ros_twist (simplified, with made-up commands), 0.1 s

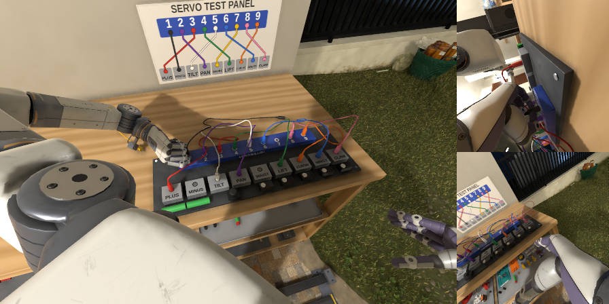R 425 -144 106, -21 82 -53, 98 15 -15, 96, tips 15 -12 123, 21 106 124, 4 106 125, -13 107 122, -28 104 102. L 331 391 46, 73 -54 -42, 60 80 2, 0, tips 17 -36 106, 18 -57 108, 6 -45 63, -11 -43 56, -22 -42 51. Base. Head 40 50. Camera 108 48 524, 49 41 -77, 64 -77 0

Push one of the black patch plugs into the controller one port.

right_twist: {linear: {x: 0.000, y: 0.000, z: 0.000}, angular: {x: 0.00, y: 0.00, z: 0.00}}
right_gripper: {position: 0.096}
right_thumb: {thumb_x: 0.000, thumb_y: 0.000, thumb_z: 0.000}
right_index: {index_x: 0.000, index_y: 0.000, index_z: 0.000}
right_middle: {middle_x: 0.000, middle_y: 0.000, middle_z: 0.000}
right_ring: {ring_x: 0.000, ring_y: 0.000, ring_z: 0.000}
right_little: {little_x: 0.000, little_y: 0.000, little_z: 0.000}
left_twist: {linear: {x: 0.000, y: 0.000, z: 0.000}, angular: {x: 0.00, y: 0.00, z: 0.00}}
left_gripper: {position: 0.000}
left_thumb: {thumb_x: 0.000, thumb_y: 0.000, thumb_z: 0.000}
left_index: {index_x: 0.000, index_y: 0.000, index_z: 0.000}
left_middle: {middle_x: 0.000, middle_y: 0.000, middle_z: 0.000}
left_ring: {ring_x: 0.000, ring_y: 0.000, ring_z: 0.000}
left_little: {little_x: 0.000, little_y: 0.000, little_z: 0.000}
cmd_vel: {linear: {x: 0.000, y: 0.000}, angular: {z: 0.00}}
head: {pan: 0.00, tilt: 0.00}
